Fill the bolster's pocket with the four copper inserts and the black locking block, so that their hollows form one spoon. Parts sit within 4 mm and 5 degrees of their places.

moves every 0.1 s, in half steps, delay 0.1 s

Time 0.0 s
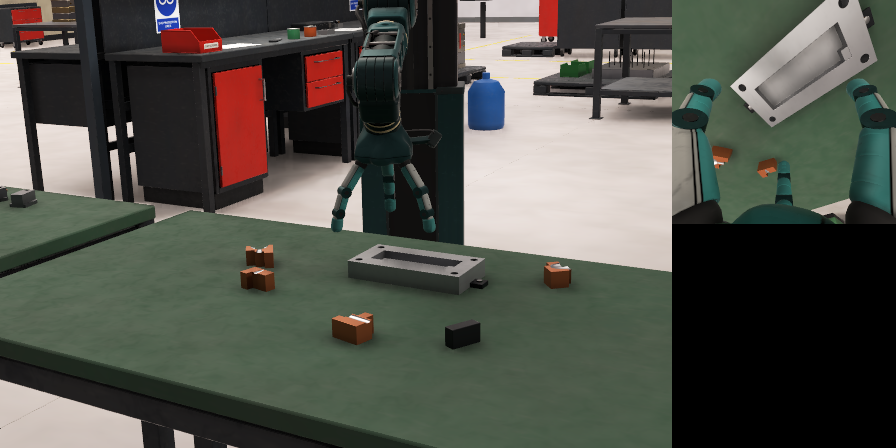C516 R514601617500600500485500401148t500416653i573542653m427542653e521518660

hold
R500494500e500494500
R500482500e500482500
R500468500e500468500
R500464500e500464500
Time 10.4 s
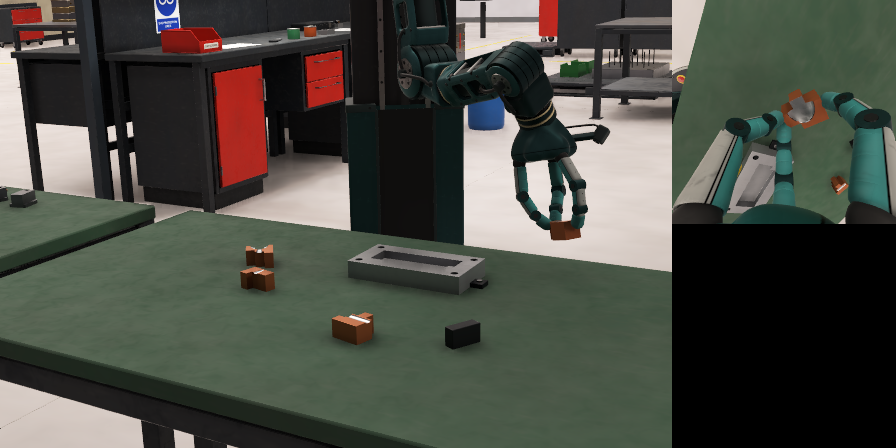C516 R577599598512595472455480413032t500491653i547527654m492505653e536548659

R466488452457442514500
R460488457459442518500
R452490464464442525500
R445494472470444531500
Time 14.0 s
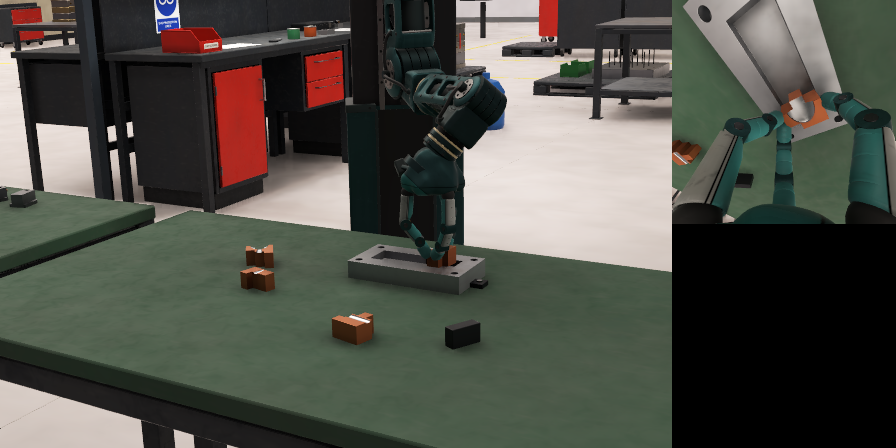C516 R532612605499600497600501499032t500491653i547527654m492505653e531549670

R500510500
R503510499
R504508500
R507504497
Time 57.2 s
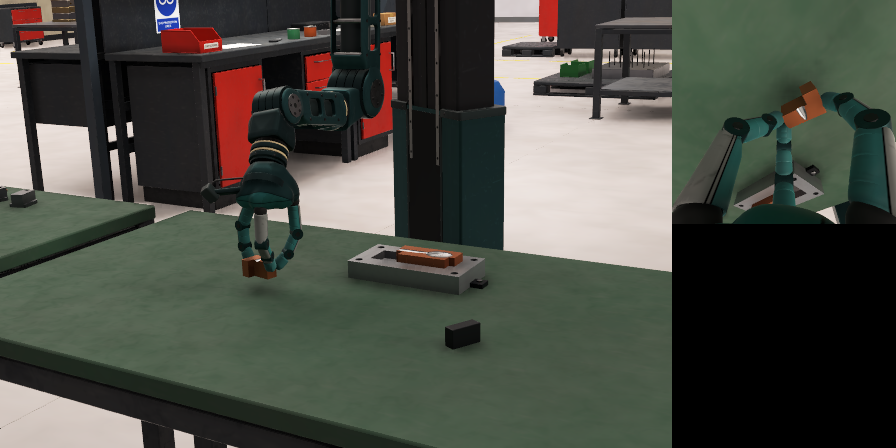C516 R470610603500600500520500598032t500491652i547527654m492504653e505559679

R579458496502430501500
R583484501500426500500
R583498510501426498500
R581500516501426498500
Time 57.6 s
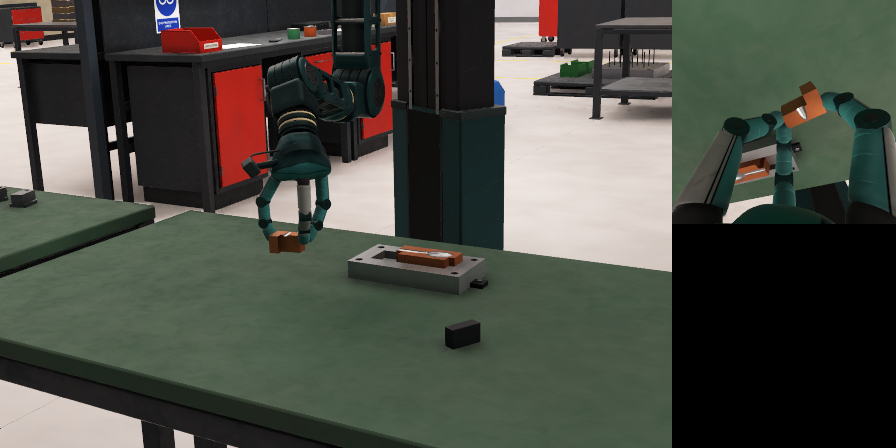C516 R486603603499600500473500596032t500491652i547527654m492505653e506559680

R577498523501426498500
R574500528499426497500
R571500533499426497500
R567500540501426498500
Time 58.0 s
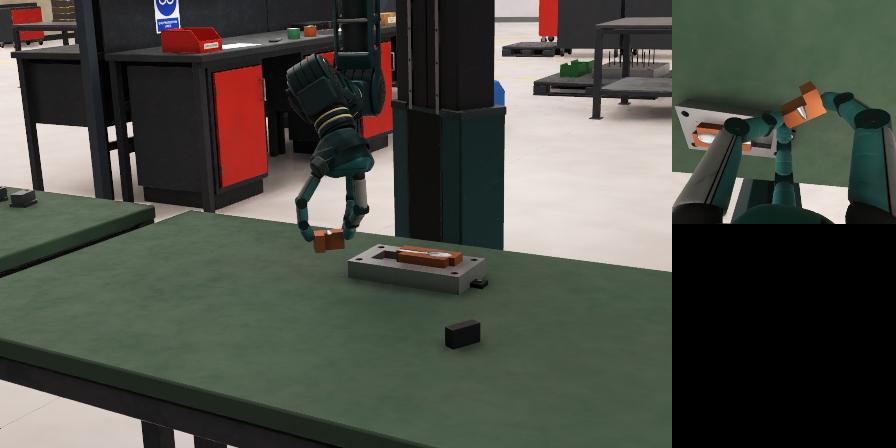C516 R499603607499600500433500574032t500491652i547527654m492504653e507559682

R560498548500426500500
R553500555500428500500
R547500565501436498500
R538502569501446498500
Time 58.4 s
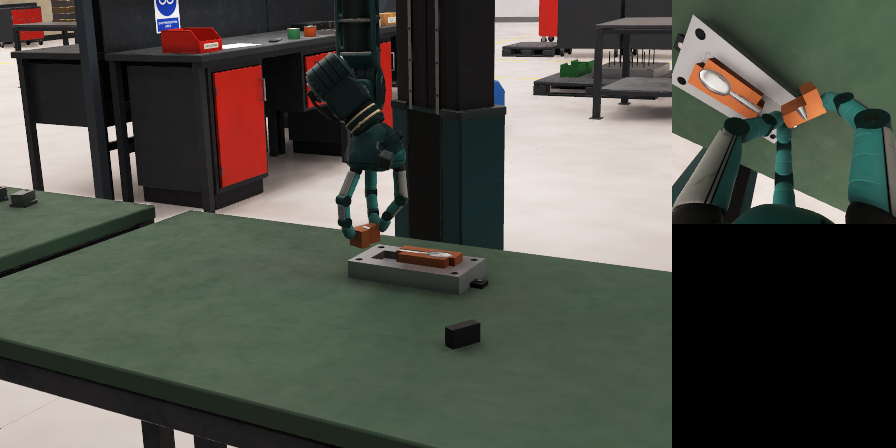C516 R512603617499600499405499531032t500491652i547527654m492504653e507558686

R523512556503466499500
R511522532501482498500
R504518512
R501506503500498500500
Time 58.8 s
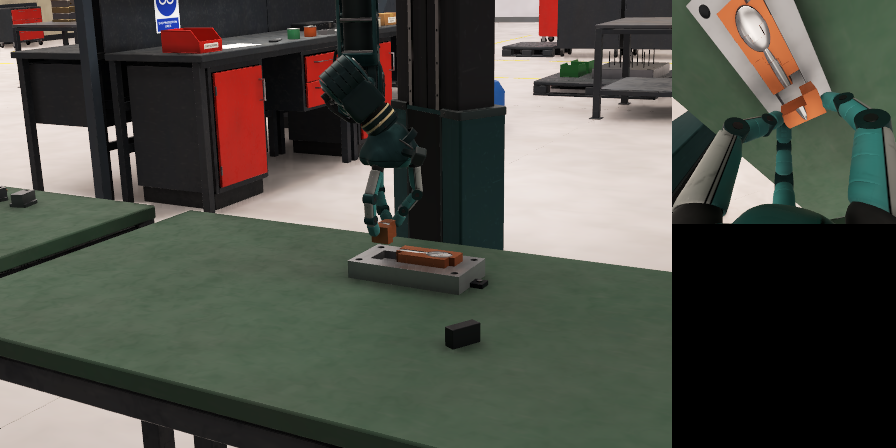C516 R518606628500600500400500503032t500491652i547527654m492505653e508557694

hold
hold
R500500500
R500504500503500499500
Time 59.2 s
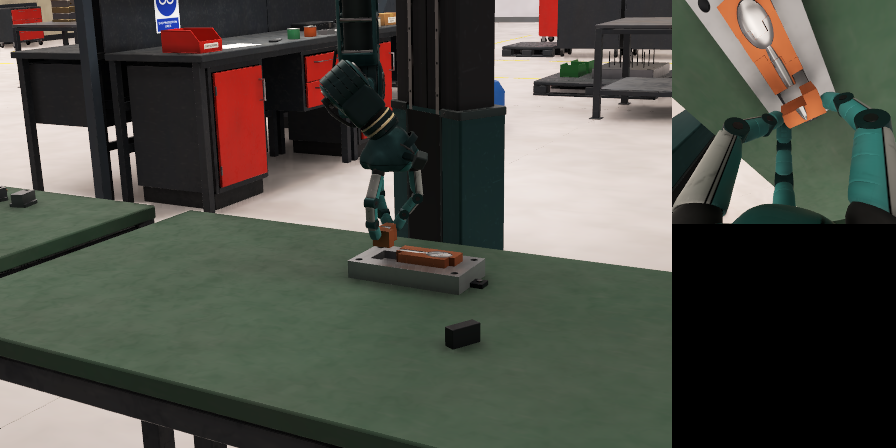C516 R518607628500600500400500503032t500491652i547527654m492504653e507557694

R500508500504498498500
R498510499505498496500
R498510499507498497500
R500510500507500497500
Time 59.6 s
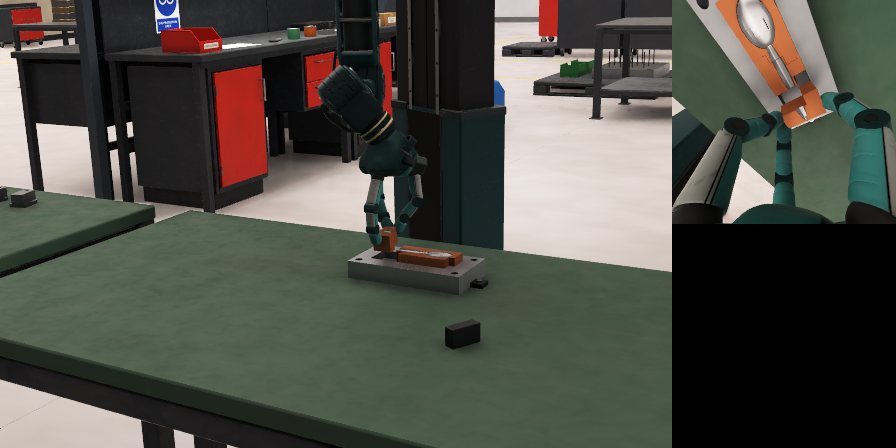C516 R517609628502600504400502501032t500491652i547527654m492504653e507558691

R501510498505498496500
R500510500504498498500
R500510500
R498508499
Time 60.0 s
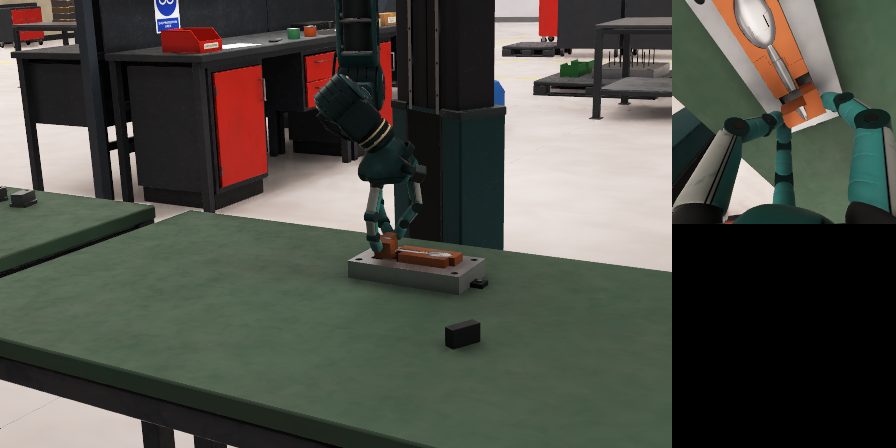C516 R518611628504600507400504500032t500491652i547527654m492504653e507558689

R498504496
R498504496493500503500
R500506500489500507500
R502508504485500510500
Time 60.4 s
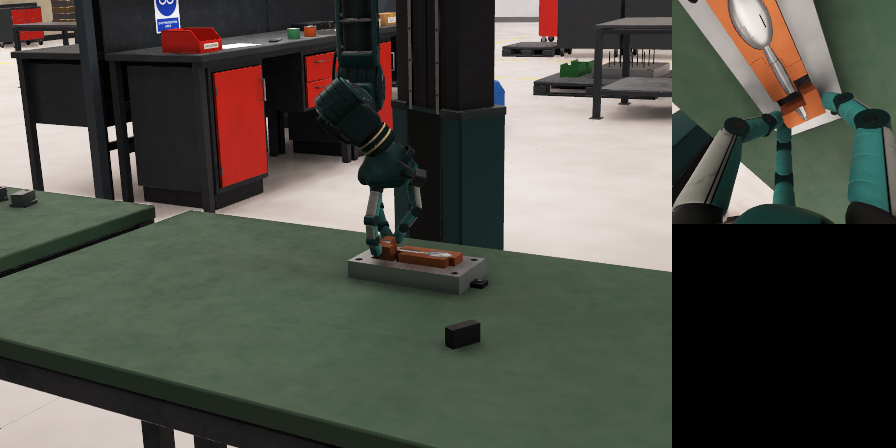C516 R517613628502600504400502500032t500491652i547527654m492505653e507558691

R502510501
R501510498
R502508497
R505506496
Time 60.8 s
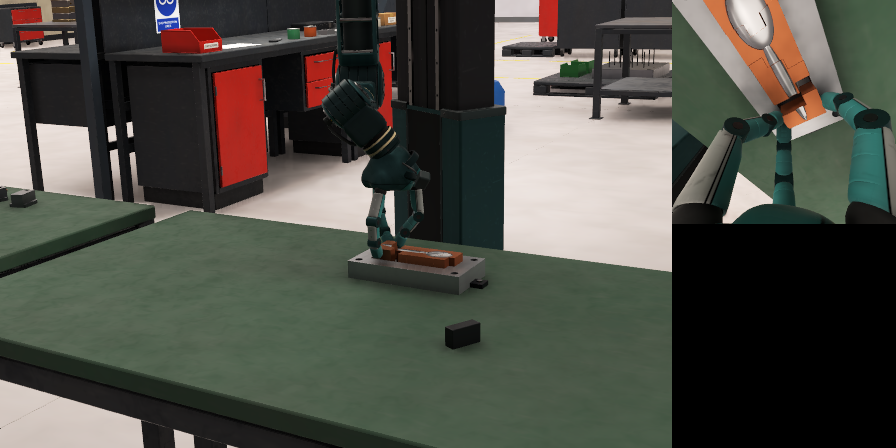C516 R518615628499600500400499500032t500491652i547527654m492505653e507557694

R506504494
R509500493
R510500492
R511500493
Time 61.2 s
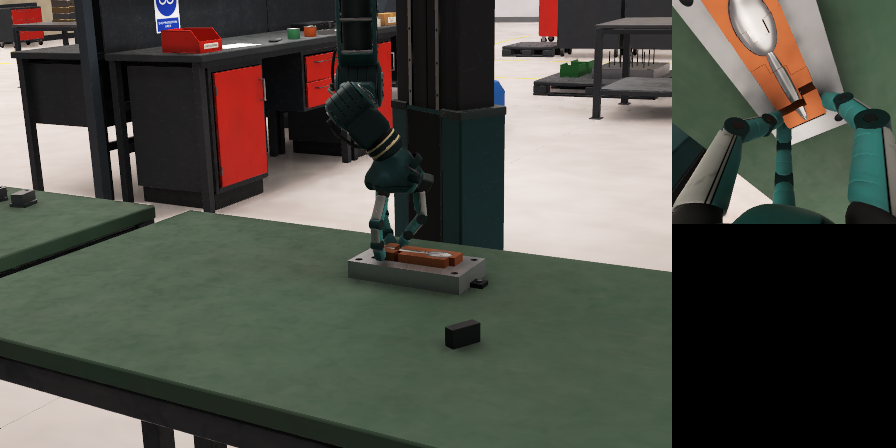C516 R519615627499600500400499500032t500491652i547527654m492505653e507557693

R511500493
R509500493
R504502498
R503502499498500499500t500500501m501499499
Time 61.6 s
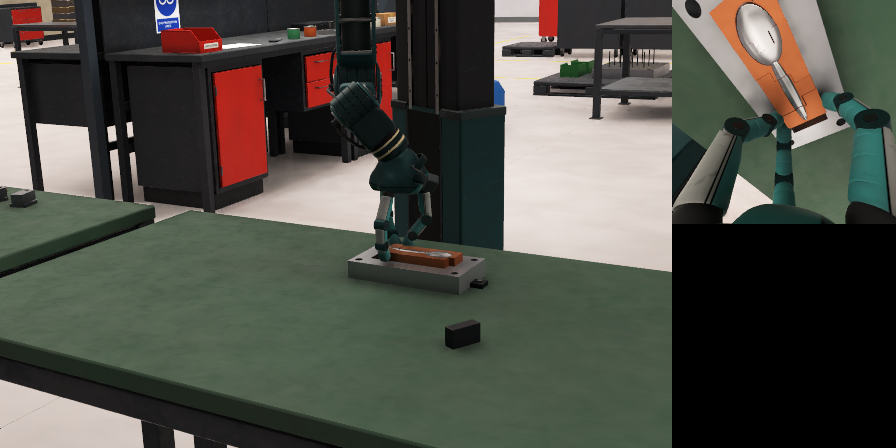C516 R521615626499600500400499501032t500492652i547527654m492505653e506558692

hold
Rm503498498
Rt500501500m504497498
Rt500496500i491495500m502499498
Rt500490499i515508499m500500498
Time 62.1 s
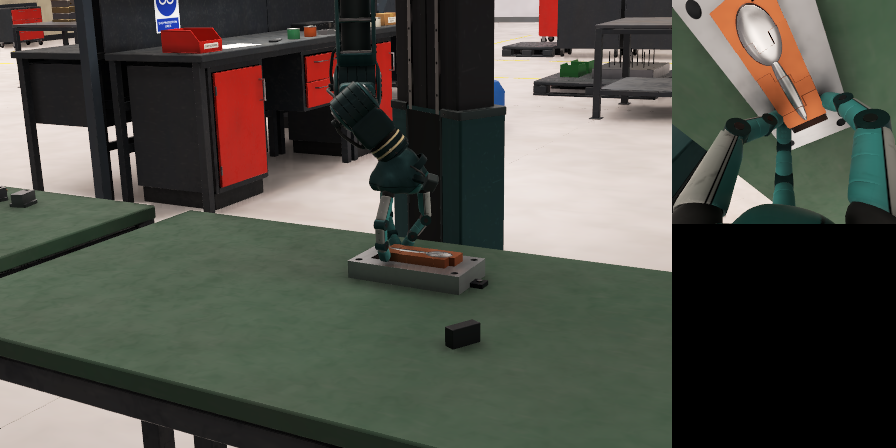C516 R521616626499600499400499501032t500491653i547527654m491505653e506558693

Rt500488498i519511497m499501498
R501502498t500489499i521512496m498501499
Rt500499501i510506498m498501501
Rt500505501i498499501m498501502
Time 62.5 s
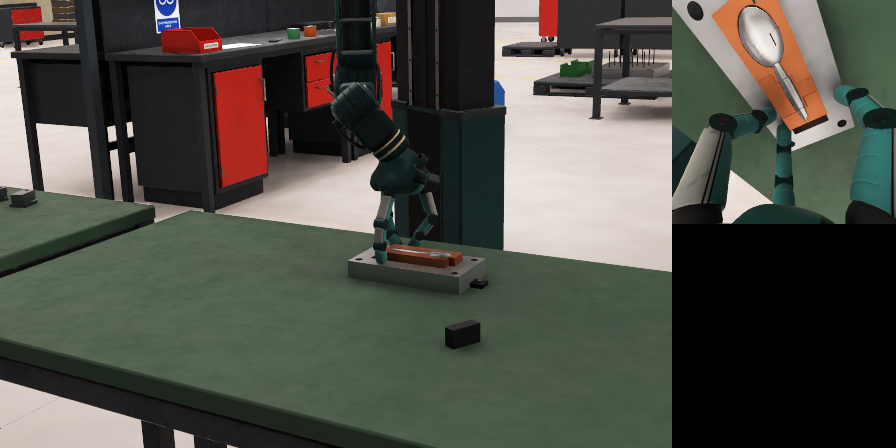C516 R521616626499600499400499501057t500478652i566538652m489506652e506558693

Rt500508501i493496502m499500503
Rt500511500i493496502m502499502
Rt500505500m502499502
Rt500500501i497499501m502499501
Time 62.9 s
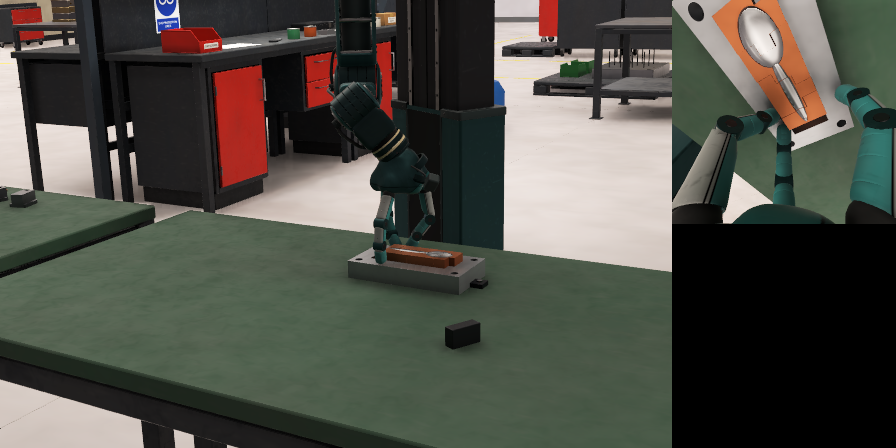C516 R521615626499600499400499501046t500488653i561535653m490506654e506558693

Rt500496500
Rt500494500m500500499
Rt500497500m499501498
Rt500500499m496502498
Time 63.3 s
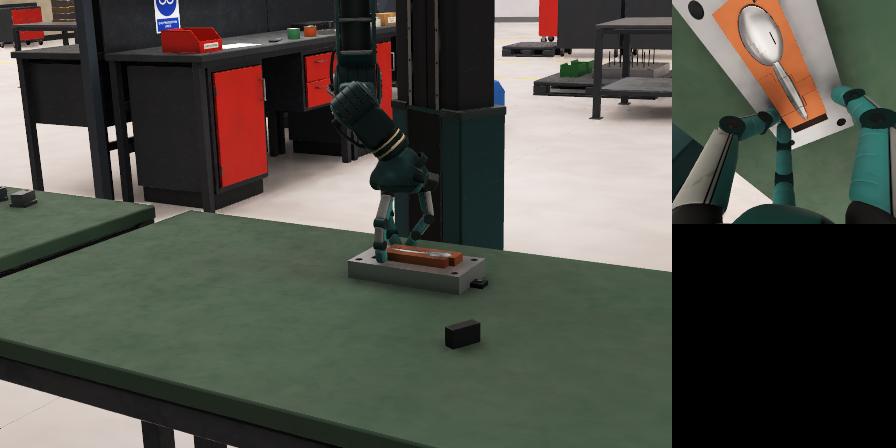C516 R521615626499600499400499501047t500484653i559534654m490506654e506558693

R500494500t500502500m496502498
R501482503t500503500
R502464497t500502500m501500500
R503448483500502500500t500501500i501500499
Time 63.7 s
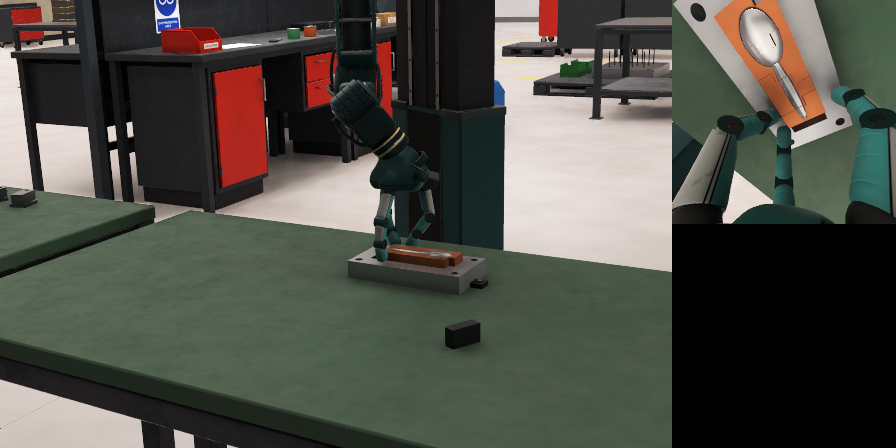C516 R521613626499600499400499501048t500486653i559534654m487508652e506558693

R507448446503510499500t500499500
R512460407503518499500
R517472378500522500500
R521478372500522500500i501500499
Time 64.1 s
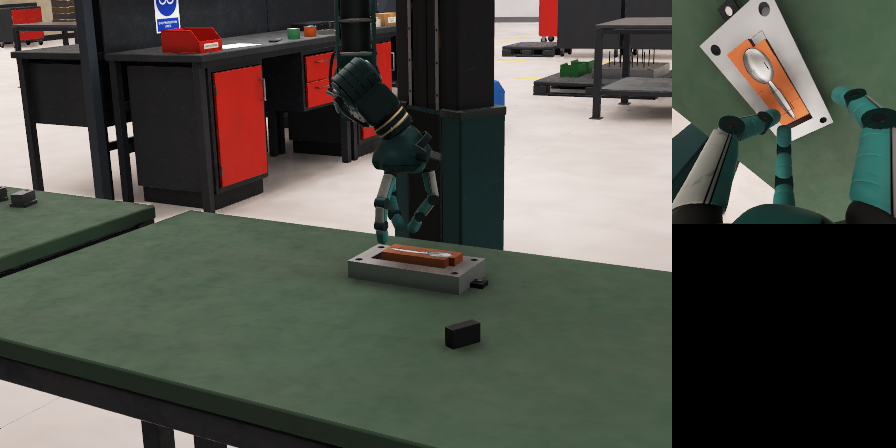C516 R523604616499600500400499507047t500486653i559534653m488507652e506559682

R525480373500524500500
R528478375498524499500
R531478379498524499500
R534480378498522499500
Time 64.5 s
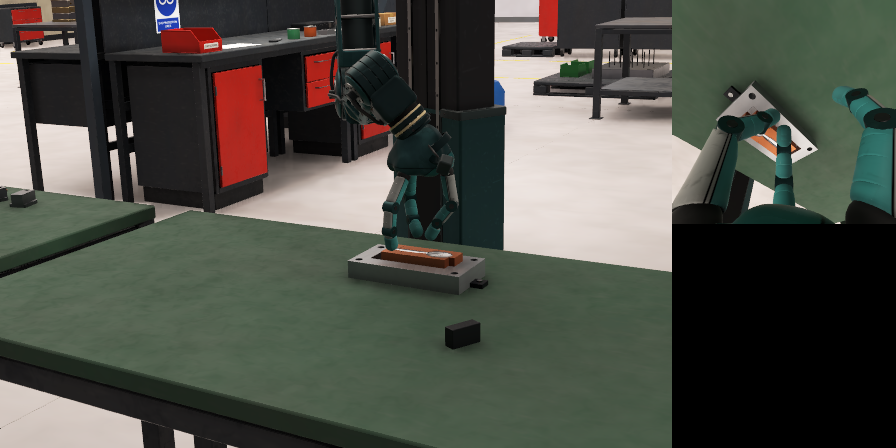C516 R529600587499600500403499525048t500486653i560534652m488507652e508554653

R538480378498522499500
R541480378498522499500
R539482388498520499500
R536484405497518501500
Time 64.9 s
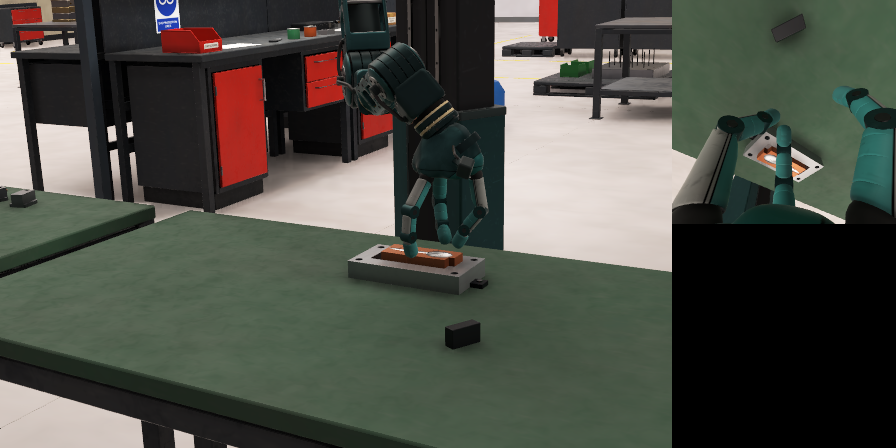C516 R536596565500600501408499539048t500486653i560535652m488507652e511547636

R529488429497514501500m499500500
R521492450497510501500
R510496471498506499500
hold
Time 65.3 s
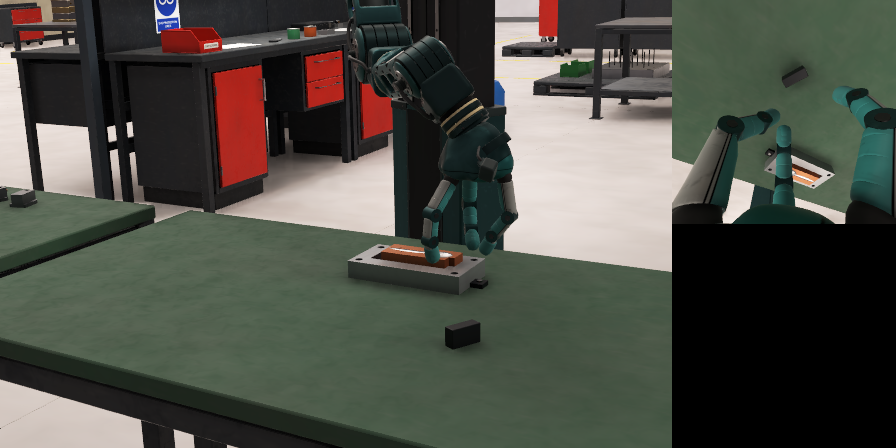C516 R542593548499600501413499549048t500486653i560535652m488507652e516534621

hold
hold
hold
R500508500e501508503
